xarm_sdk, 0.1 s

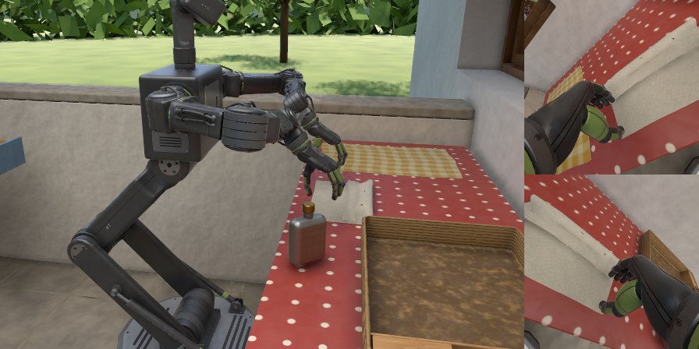R 442 -127 69, 2 -1 -100, 100 -3 2, 54, tips 15 12 124, 21 81 126, 4 81 126, -13 82 122, -28 84 109. L 446 121 70, 3 0 -100, -100 2 -3, 54, tips 15 -12 124, 21 -81 125, 4 -82 126, -12 -82 121, -28 -84 109. Base. Camera 486 -1390 565, -16 93 -33, 99 17 1
right.set_servo_cartesian([441.9, -127.0, 69.2, 178.6, 0.7, 88.3])
right.set_gripper_position(477)
right.move_thumb(15.0, 12.3, 124.3)
right.move_index(20.8, 80.9, 125.6)
right.move_middle(3.6, 81.4, 125.8)
right.move_ring(-12.7, 81.6, 121.7)
right.move_little(-27.6, 83.7, 109.2)
left.set_servo_cartesian([445.7, 120.7, 69.7, -178.3, 0.0, -91.4])
left.set_gripper_position(477)
left.move_thumb(15.4, -12.4, 124.0)
left.move_index(21.0, -81.0, 125.1)
left.move_middle(3.8, -81.7, 125.7)
left.move_ring(-12.5, -82.0, 121.5)
left.move_little(-27.7, -83.5, 109.4)
base.move(0.0, 0.0, 0.0)

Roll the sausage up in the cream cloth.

right.set_servo_cartesian([446.0, -128.4, 48.2, 178.6, 0.7, 88.3])
right.set_gripper_position(475)
right.move_thumb(15.1, 12.9, 124.9)
right.move_middle(3.6, 81.5, 125.7)
right.move_ring(-12.6, 81.7, 121.7)
right.move_little(-27.9, 83.7, 109.4)
left.set_servo_cartesian([449.8, 119.3, 48.7, -178.4, 0.0, -91.4])
left.set_gripper_position(475)
left.move_thumb(15.4, -13.0, 123.8)
left.move_index(20.5, -81.1, 126.0)
left.move_middle(3.8, -81.7, 125.6)
left.move_ring(-12.3, -81.2, 121.4)
left.move_little(-27.6, -83.7, 109.4)
base.move(-0.1, 0.0, 0.0)
